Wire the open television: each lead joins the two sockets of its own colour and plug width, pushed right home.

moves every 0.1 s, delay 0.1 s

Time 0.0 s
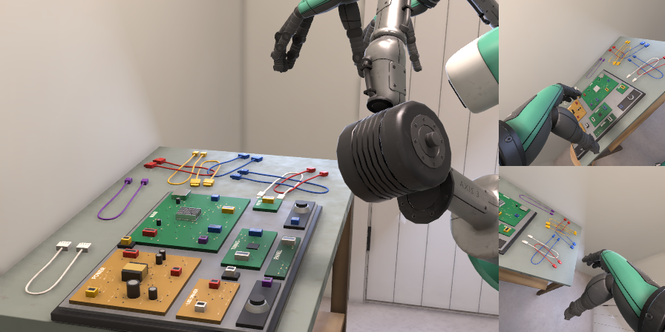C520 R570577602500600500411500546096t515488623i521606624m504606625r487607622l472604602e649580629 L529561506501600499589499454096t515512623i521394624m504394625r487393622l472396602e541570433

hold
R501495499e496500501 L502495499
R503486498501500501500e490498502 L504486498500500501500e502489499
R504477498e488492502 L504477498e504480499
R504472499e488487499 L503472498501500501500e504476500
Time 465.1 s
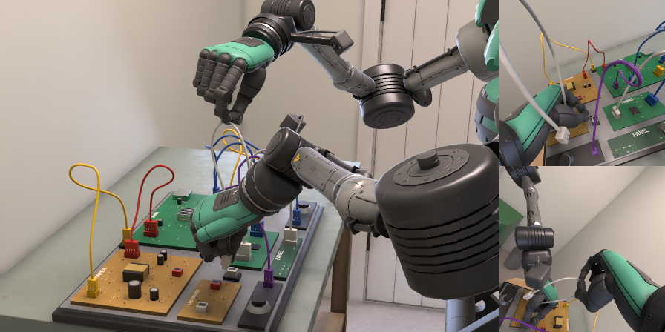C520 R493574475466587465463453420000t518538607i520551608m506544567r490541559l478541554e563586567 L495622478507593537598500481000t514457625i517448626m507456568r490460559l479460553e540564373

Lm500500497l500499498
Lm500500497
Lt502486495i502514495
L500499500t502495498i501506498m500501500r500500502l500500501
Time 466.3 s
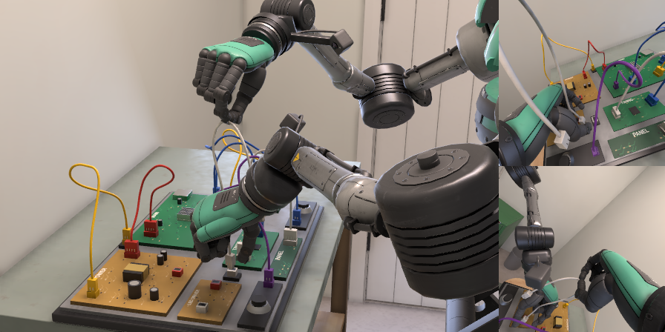C520 R493574475466587465463453420000t518538607i520551608m506544567r490541559l478541554e563586567 L495622478507593537598500481019t515477624i515430626m507457574r490460565l479461559e540564373

hold
L500499499
R501499500
R501498500 L500498499
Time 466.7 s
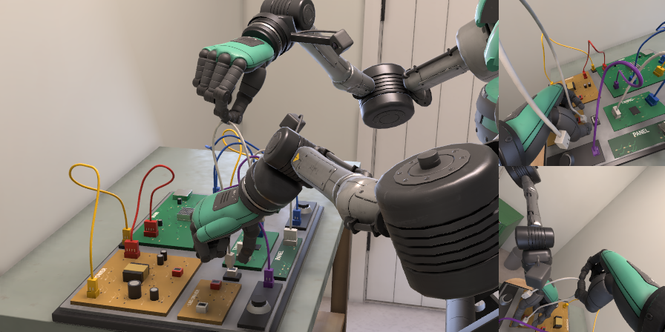C520 R493574475466587465463453420000t518538607i520551608m506544567r490541559l478541554e563586567 L495622477507593537598500481019t515477624i515430626m507457574r490460566l479461560e540564373

R500498500 L500498499
R500498499 L499498498
R500498499 L499497497
R500497499 L499496495
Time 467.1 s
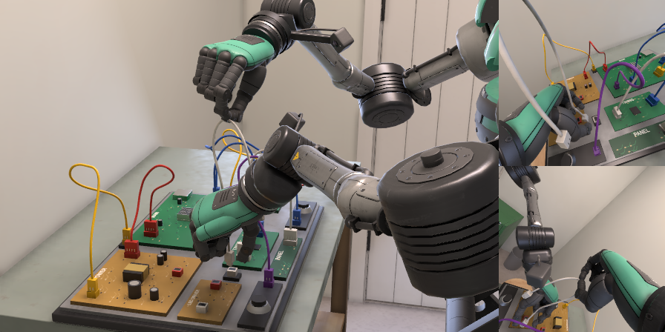C520 R493573475466587465463453420000t518538607i520551608m506544567r490541559l478541554e563586567 L495621476507593537598500481019t515477624i515430626m507457574r490460566l479461560e541563373

R500497498 L499496494
R500497498 L499496494
R499497498 L499496495
L499497496
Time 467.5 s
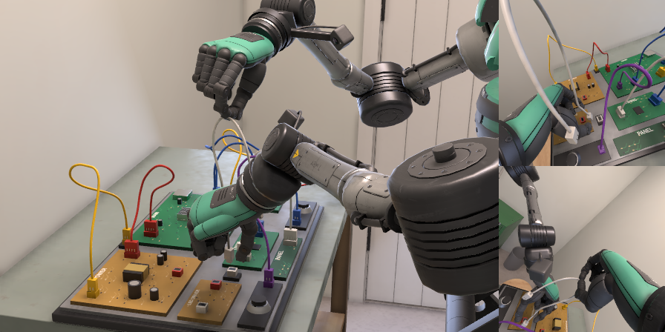C520 R493572474466587465463453420000t518538607i520551608m506544567r490541559l478541554e562585566 L494619474507593537598500481019t515477624i515430626m507457574r490460566l479461560e542562371

R500498499 L499498497
hold
hold
hold
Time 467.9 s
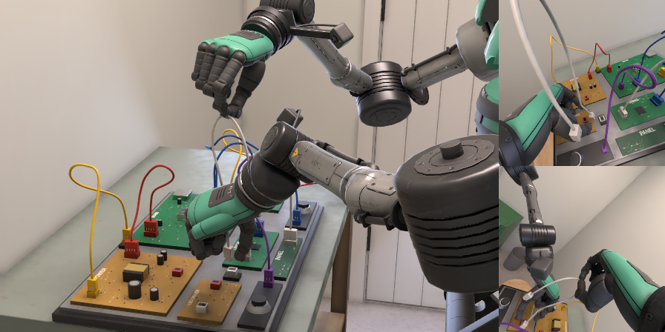C520 R493571474466587465463453420000t518538607i520551608m506544567r490541559l478541554e562585566 L494619473507593537598500481019t515477624i515430626m507457574r490460566l479461560e543561370

L501501501502504500500i500499500
L501502503504509500500t500505500i500495500
L502503504506515499500
L502503505508519498500
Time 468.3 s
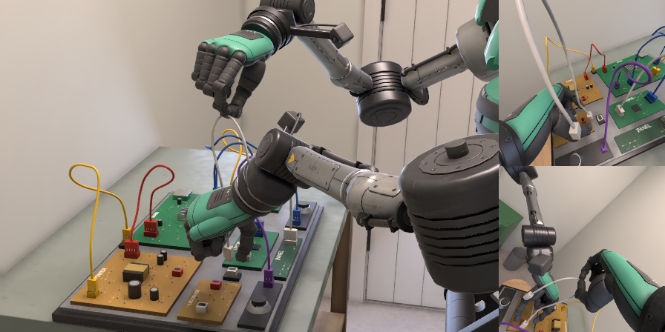C520 R493571474466587465463453420000t518538607i520551608m506544567r490541559l478541554e562585566 L495620474512591540595501469024t515480624i515426626m507457574r490460566l479461560e544560369

L501502505508516498500e501493497
L500501503506511499500
L500500502503506500500
hold
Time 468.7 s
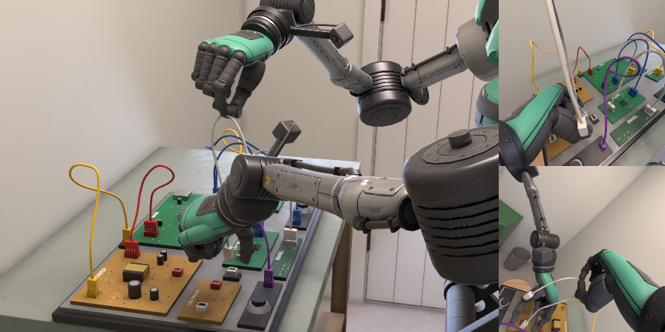C520 R493571474466587465463453420000t518538607i520551608m506544567r490541559l478541554e562585566 L495620476521587545588503453026t515482624i515425626m506457574r490460566l479461560e544559369

hold
hold
L500498497500500502500
L501495493500501504500
L502492489500501508500
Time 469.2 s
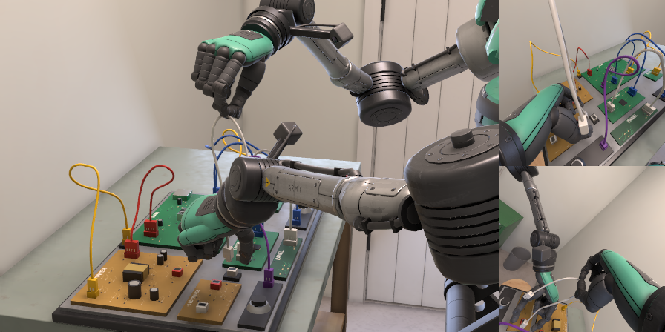C520 R493571474466587465463453420000t518538607i520551608m506544567r490541559l478541554e562585566 L495619475519587545588505452026t515482624i515425626m506457574r490460566l479461560e545558368

L502489485500501511500
L502487480499502514500
L502485477499502516500
L502487478500501516500
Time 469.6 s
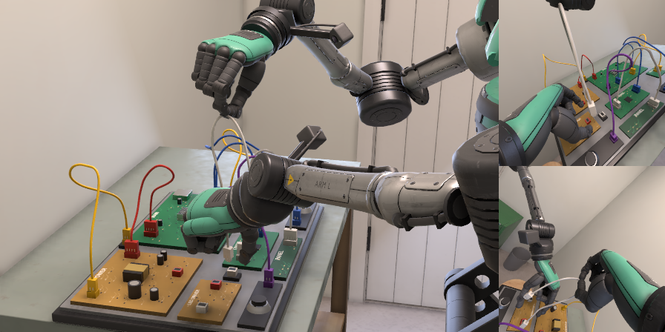C520 R493571474466587464463453420000t518538607i520551608m506544567r490541559l478541554e562585566 L495614467502590544584522450026t515482624i515425626m506457574r490460566l479461560e554553362

L502489482500501513500
L502492487500501509500
L501494492499501506500
hold
